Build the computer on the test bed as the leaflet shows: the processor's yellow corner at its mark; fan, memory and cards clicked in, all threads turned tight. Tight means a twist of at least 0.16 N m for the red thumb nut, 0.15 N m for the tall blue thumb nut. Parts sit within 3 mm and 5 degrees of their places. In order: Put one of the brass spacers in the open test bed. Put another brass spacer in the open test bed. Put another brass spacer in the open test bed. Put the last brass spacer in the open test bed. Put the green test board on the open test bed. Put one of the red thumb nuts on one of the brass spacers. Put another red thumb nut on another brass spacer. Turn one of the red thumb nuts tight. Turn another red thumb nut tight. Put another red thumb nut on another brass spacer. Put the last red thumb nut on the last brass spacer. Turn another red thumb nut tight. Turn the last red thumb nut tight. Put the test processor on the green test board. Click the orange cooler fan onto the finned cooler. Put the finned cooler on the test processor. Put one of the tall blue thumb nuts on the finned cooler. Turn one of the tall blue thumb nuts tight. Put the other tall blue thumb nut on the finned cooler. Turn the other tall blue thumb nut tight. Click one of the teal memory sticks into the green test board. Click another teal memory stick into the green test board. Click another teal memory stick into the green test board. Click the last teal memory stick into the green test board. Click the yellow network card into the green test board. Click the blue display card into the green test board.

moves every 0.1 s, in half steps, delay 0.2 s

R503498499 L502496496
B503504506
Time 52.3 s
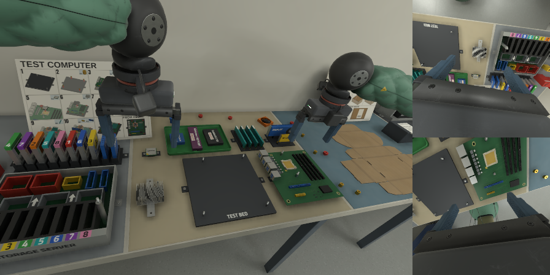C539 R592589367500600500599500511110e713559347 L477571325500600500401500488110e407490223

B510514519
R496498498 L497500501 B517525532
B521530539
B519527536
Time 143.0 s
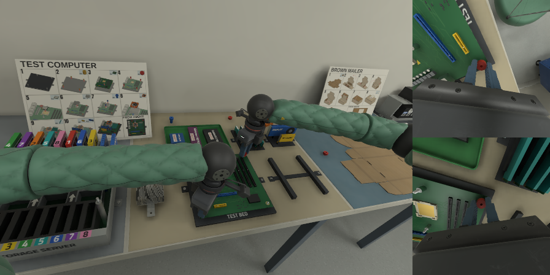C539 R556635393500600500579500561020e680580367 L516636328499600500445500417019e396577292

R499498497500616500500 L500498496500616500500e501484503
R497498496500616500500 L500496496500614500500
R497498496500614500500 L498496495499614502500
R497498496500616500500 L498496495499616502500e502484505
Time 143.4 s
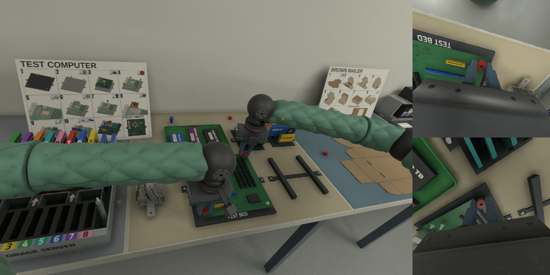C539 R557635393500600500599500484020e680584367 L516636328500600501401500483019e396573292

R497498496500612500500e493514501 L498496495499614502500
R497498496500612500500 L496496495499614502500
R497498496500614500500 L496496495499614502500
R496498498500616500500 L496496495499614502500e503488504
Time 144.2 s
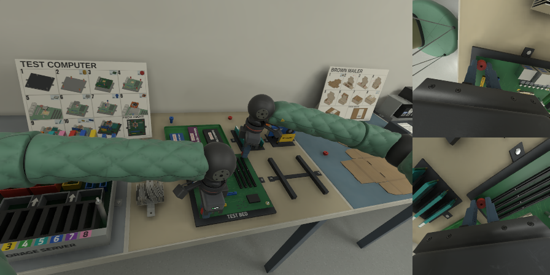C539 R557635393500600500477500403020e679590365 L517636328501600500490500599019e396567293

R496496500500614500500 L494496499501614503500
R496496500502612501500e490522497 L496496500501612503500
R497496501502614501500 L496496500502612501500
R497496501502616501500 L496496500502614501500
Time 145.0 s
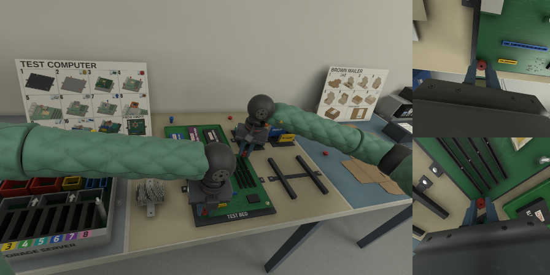C539 R556635393500600500404500529020e677599364 L516636327500600500600500505019e397561294

R498496499501616498500e486530497 L499496502502616501500
R500496500500614500500 L499496502502614501500
R500496500500590500500 L500496500502590501500
R500496500500548500500 L500496500502548501500
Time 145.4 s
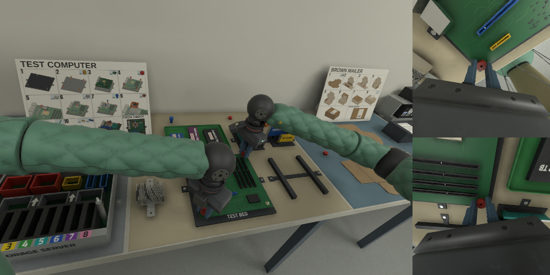C539 R556635393500600500456500590020e676604363 L516636327500600500571500430019e397557295

hold
hold
R501496498502454501510 L500496500500458500510
R501496498502408501509 L500496500500416500509e500508500
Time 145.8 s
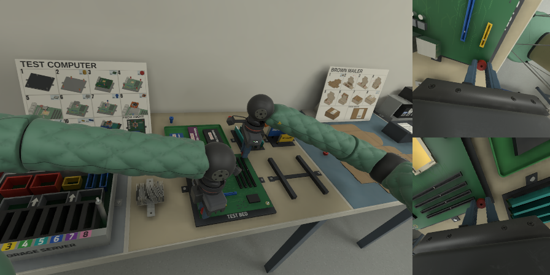C539 R556635393500600500495500600020e675608362 L516636327500600500537500407019e398556295

R501496498500384500500 L500496500502392501500
R498496499500386500500 L500496500502392501500
R499498497500384500500 L501498498500392500500
R501496498500386500500 L501498498500394500500e500516500
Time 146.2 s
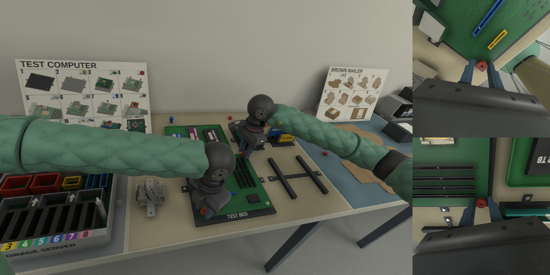C539 R556635393500600500447500585029e676604363 L516636328500600500575500434029e397557295

R501496498500388500500 L502498496502396501500
R501496498500386500500 L502498496502394501500
R501498498499384502500 L501498498500392500500e500514500
R501498498499386502500e502480505 L501496498500394500500
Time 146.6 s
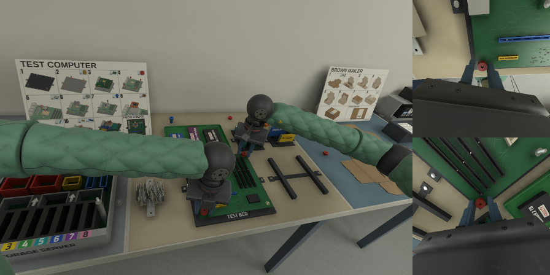C539 R556635393500600500402500519029e677599364 L516636328500600500600500504028e397560295

R503498499500386500500 L501496498500394500500
R501494498502384501500 L503496499502394501500
R500500496500386500500 L501502498500394500500
R501496498500386500500 L501498498500394500500
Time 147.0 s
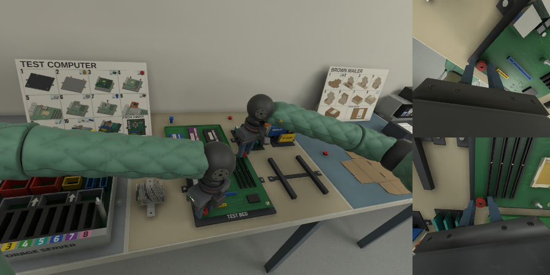C539 R556635393500600500419500441029e678594365 L516635328500600500569500572028e397562294

R501496498500386500500 L501496498500394500500
R501496498499386502500 L502498496500394500500e498514499
R501496498499388502500e497484505 L501498498502394501500
R501498498500386500500 L501498498502394501500
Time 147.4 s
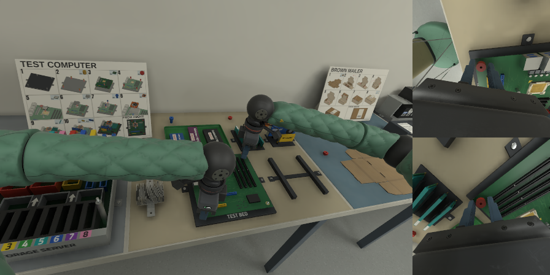C539 R556635393500600500488500401029e679590366 L516636328500600500500500600028e397566294

R500494500500386500500 L501494498500394500500
R501500498500386500500 L499500497500394500500
R501498498500386500500 L500498500500396500500
R501498498500384500500 L503498499500392500500e500516500
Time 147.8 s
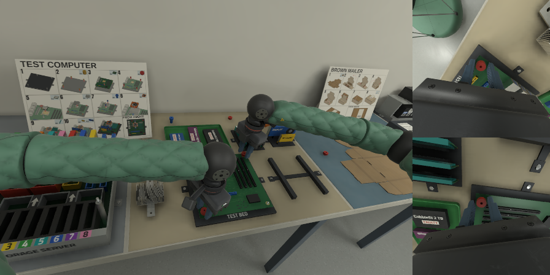C539 R556635393500600500564500423029e679586366 L516636327500600500431500572028e396568293

R501496498500386500500 L501498498500394500500
R501496498500384500500e495486504 L501496498502392501500
R501496498500384500500 L501496498502392501500
R501498498500386500500 L501498498500394500500
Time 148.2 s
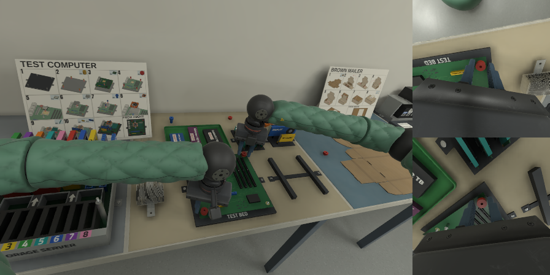C539 R556635393500600500600500493029e679584367 L516636328500600500400500506028e396572293

R501498498500386500500 L501500498500396500500
R501496498500386500500 L501498498502396501500e501520498
R501496498500408500488 L502498496502392501500
R501498498500450500500 L502498496501388498500e500516496
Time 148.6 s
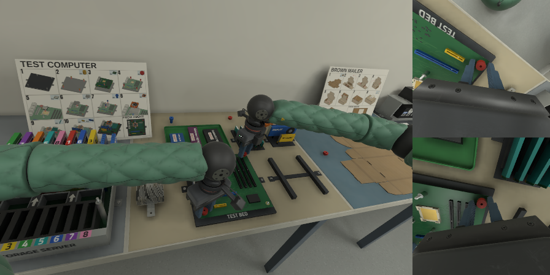C539 R556635393500600500572500569029e680580367 L516636328500600500424500435028e396576292

R501498498500506500500 L501496498501406498488
R499496497500562500500 L498498499500446500500
R499496497500598500500 L501498498500498500500
R501498498500612500500e493514501 L501498498500554500500
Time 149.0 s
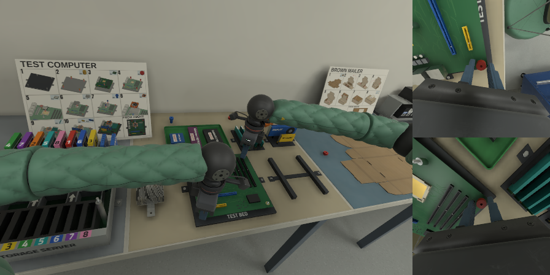C539 R556635393500600500542500591029e680579367 L516636328500600500488500401028e396578291

R503498499500614500500 L501498498500594500500
R499496497500612500500 L502498496500610500500e502482505
R499496497500612500500 L502498496500612500496
R499496497502614501494 L502498496500614500500
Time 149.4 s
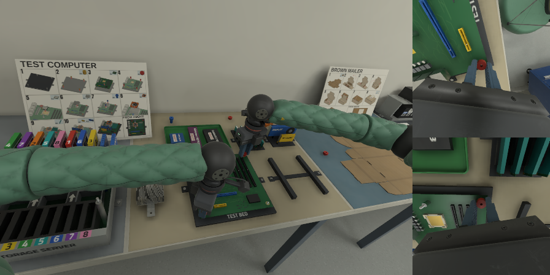C539 R556635393500600500593500537021e680581367 L516636328500600500461500408020e396577291

R497496496502616501500 L500498496500616500500
R497496496500616500500 L500498496499618502500e502486505
R497496496499614502500 L498498495499616502500
R497496496501616503500 L498498495499616502500e503482506
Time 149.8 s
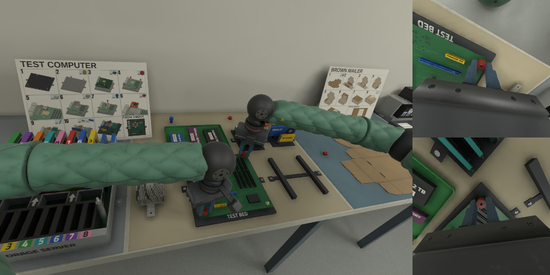C539 R557635393501600500591499459020e679585367 L516636328500600500407500464019e396574292

R497496496502614501500 L498498495499614502500
R496496498500614500500e490518502 L498498495499616502500e502482505
R496496498500614500500 L496498495499614502500
R496496498500616500500 L496498495499616502500
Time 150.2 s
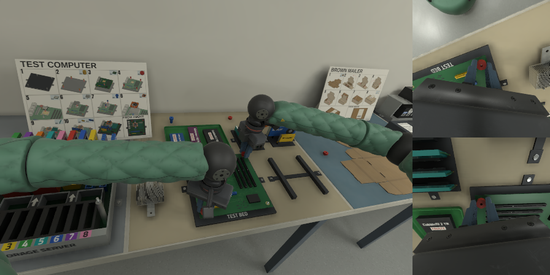C539 R557635393500600500532500405020e679588366 L517636328500600501410500544019e396571293

R496496498502616501500 L496498495499616502500e503488504
R496496498502614501500 L495498497499614502500
R496496498500616500500 L495498497499616502500e503484504
R498496499500616500500 L495498497499616502500
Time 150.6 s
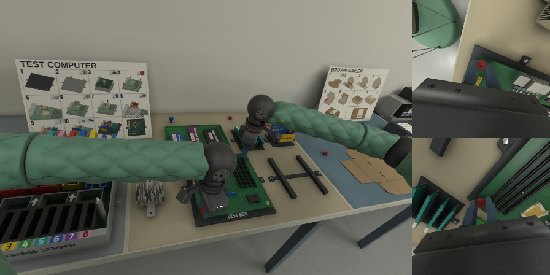C539 R557635393500600500453500411020e679592365 L517636328501600501471500596019e396568293

R498496499500616500500 L494498499501616503500
R498496499500614500500 L494498499501614503500e500480504
R498496499500614500500 L496496500501614503500
R498496499501616498500 L495496502501616503500
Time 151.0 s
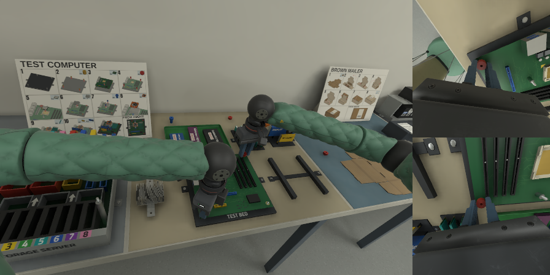C539 R557635393500600500403500474020e678596364 L517636327501600500550500587019e397565294

R498496499501614498500 L495496502502614501500
R498496499500616500500e488522498 L496496503502616501500e503484504
R498496499502612501500 L496496503502614501500
R498496499500612500500 L499496502502614501500
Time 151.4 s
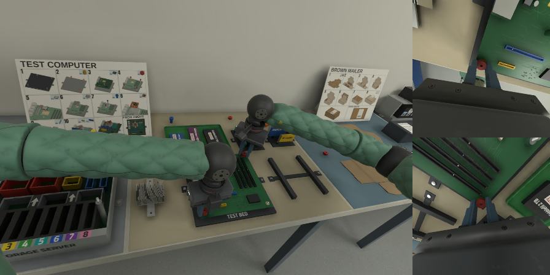C539 R556635393501600500415501553020e677601363 L516636327500600500598500522019e397561294

R498496499500610500500e488518498 L499496502502612501500e504486505
R498496499500580500500e488520496 L499496502502616501500
R499496497500536500500 L499496502500616500500
L500496500500586500500
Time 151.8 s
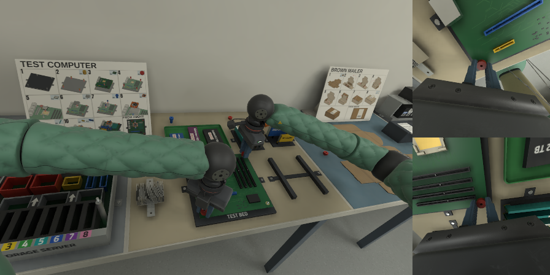C539 R556635393500600500479500598020e676605362 L516636327500600500584500445019e397558295

L500496500500544500500
hold
hold
R499496497502492501510 L502496501502492501510
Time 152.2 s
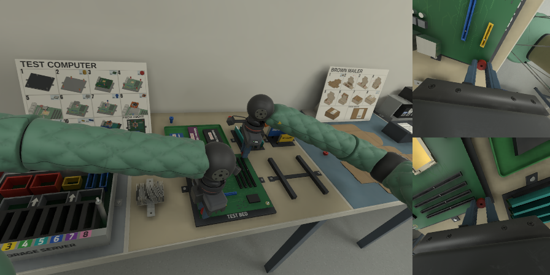C539 R556635393500600500495500600020e675607362 L516636327500600500538500407019e398556295

R499496497502454501509 L502496501502454501509
R501496498500412500500 L502496501503412499500e496510498
R502496501500390500500 L501498498501388498500
R501498498500386500500 L501498498500384500500
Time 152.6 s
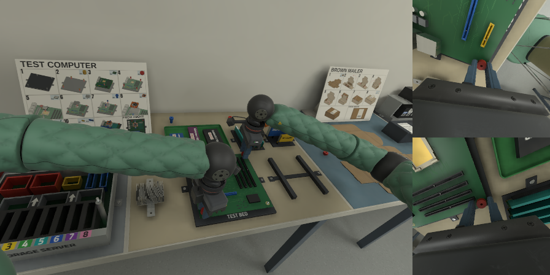C539 R556635393500600500483500599029e675606362 L516636327499600500548500412026e398556296

R499498497500384500500 L501498498500384500500e498516499
R501496498500384500500 L501496498502384501500
R503496499499388502500 L502498496502388501500
R501498498500386500500 L502498496500386500500
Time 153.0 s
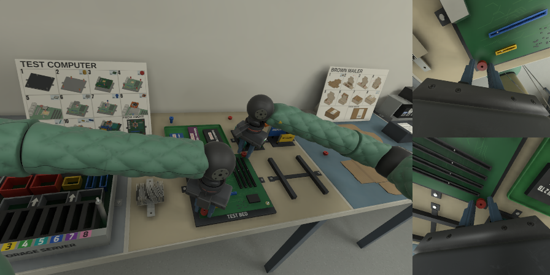C539 R556635393500600500417500556029e677600363 L516636328500600500597500474028e397559295

R501496498500384500500 L501498498500384500500e500514500
R499498497500386500500 L500498500500384500500
R501496498499386502500 L501498498500386500500
R501496498499384502500 L501496498500386500500
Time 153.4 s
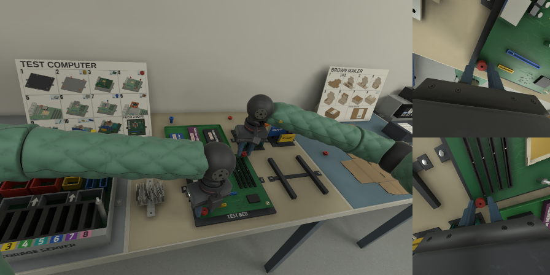C539 R556635393501600500403501478029e678596365 L516636327500600500585500553028e397562294

R501496498500388500500 L501496498502388501500e502514501
R501496498502388501500 L501498498502386501500
R501498498500386500500 L501498498500386500500
R501498498500384500500 L501498498500386500500e503522499
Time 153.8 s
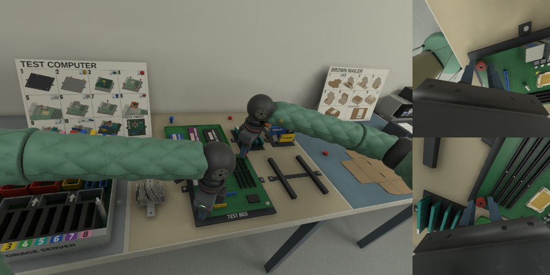C539 R556635393500600500449500414029e678592365 L516636328500600500520500598028e396565294

R500496500500386500500 L501498498500386500500
R501498498499386502500 L501498498500386500500e498514499
R502498496499384502500e497488505 L501500498500384500500
R501496498500386500500 L501496498502386501500
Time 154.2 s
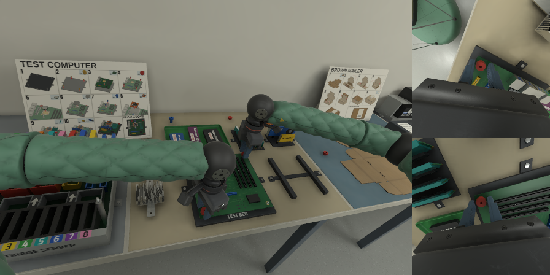C539 R556635393500600500528500404029e679588366 L516636328500600500443500582028e396568293

R500492500500386500500 L501494498502386501500
R502502496500388500500 L502500496500388500500
R501498498500386500500 L501498498500386500500
R501496498500386500500 L501498498500386500500e499518497
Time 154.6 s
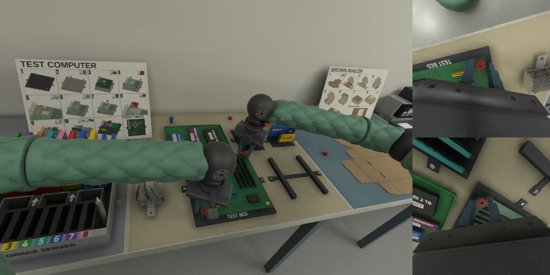C539 R556635393500600500589500455029e679584367 L516636327499600500401499514028e396571293

R501496498500384500500 L501498498502384501500
R501498498500386500500 L500496500502386501500
R501496498500386500500 L501498498502386501500e499518497
R501496498500386500500 L501500498501386498500
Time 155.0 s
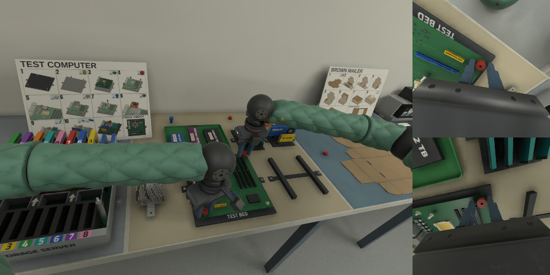C539 R556635393500600500594500534029e680582367 L516636328499600500422499437028e396575292

R501496498500406500488 L501498498501404498488
R501498498500450500500 L501496498500450500500
hold
R501498498500498500500
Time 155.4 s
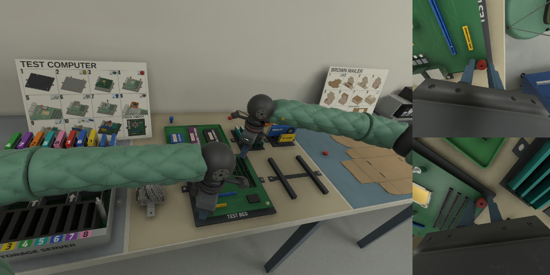C539 R556635393500600500544500590029e680579367 L516636328500600500488500401028e396579291

L501498498500500500500
L501498498500500500494
R499498497500522500494 L501498498500520500500
R499498497500564500500e495506502 L501498498500564500500e500488504
R499498497500598500500 L501498498500598500500
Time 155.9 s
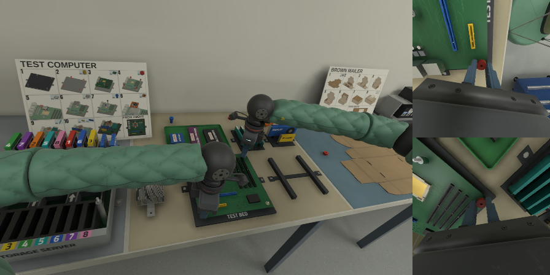C539 R556635393500600500537500593021e680579367 L516636328500600500495500400020e396579291

R499498497500612500500 L502498496500610500500
R499498497500616500500 L502498496500614500500e500484504
R499498497500616500500 L502498496500614500500
R499498497502616501500 L500496496500616500500
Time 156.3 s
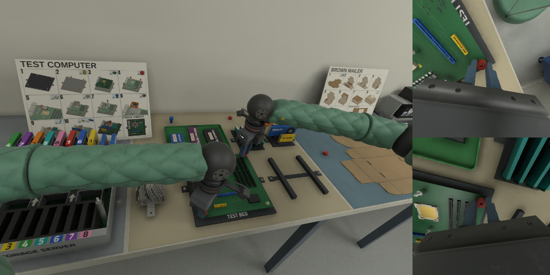C539 R556635393501600500582500557021e680580367 L516636328500600500440500420020e396576292

R499498497502614501500 L499496497498614499500e499484502
R497498496500616500500 L499496497497614501500
R497498496500618500500 L497496496499616502500
R497498496500616500500 L497496496500614500500e499484502
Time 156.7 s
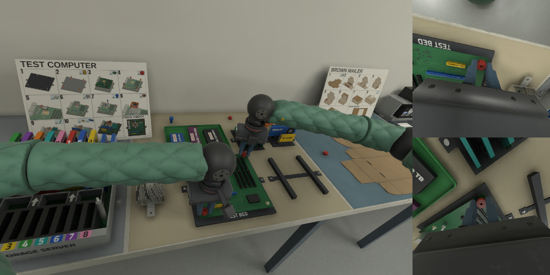C539 R557635393500600500598500479021e680584367 L516636328500600500401500489019e396573292

R497498496500616500500e491516500 L497496496500614500500
R497498496500614500500 L497496496499614502500
R496498498500614500500 L497496496499614502500
R496498498502614501500 L496496498499614502500
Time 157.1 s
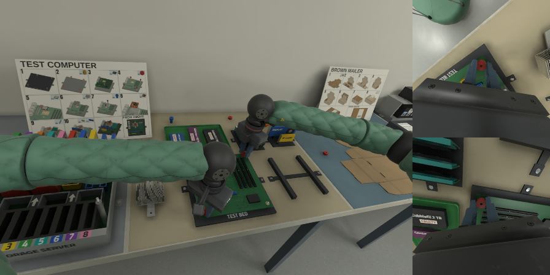C539 R557635393501600500551500414021e679587366 L517636328501600500424500565019e396569293

R496498498502616501500 L496496498500614500500e501484503
R496498498502618501500 L495496497500616500500
R496498498502616501500 L496496498502614501500
R496496498500614500500 L496496498501612503500
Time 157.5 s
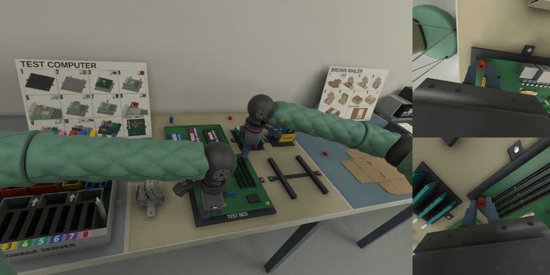C539 R557635393501600500473500404021e679590366 L517636328500600500495500600019e397566294

R496496500500616500500 L496496500501614503500e503482506
R497496501502616501500 L496496500500614500500
R497496501502616501500 L496496500500614500500
R497496501502616501500e489522499 L496496500502614501500e503486504
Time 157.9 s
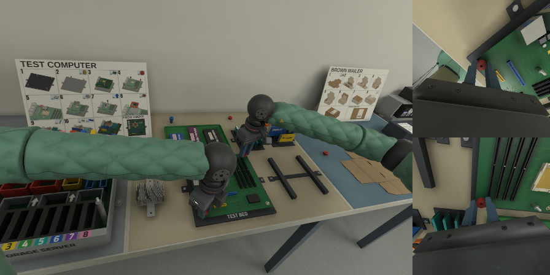C539 R557635393501600499411500454021e678595365 L517636327500600500570500572019e397563294

R497496501500614500500 L497496501502612501500
R498496499501614498500 L497496501502612501500
R498496499501618498500e487516500 L497496501502616501500e504484505
R498496499500614500500e487526495 L497496501502614501500
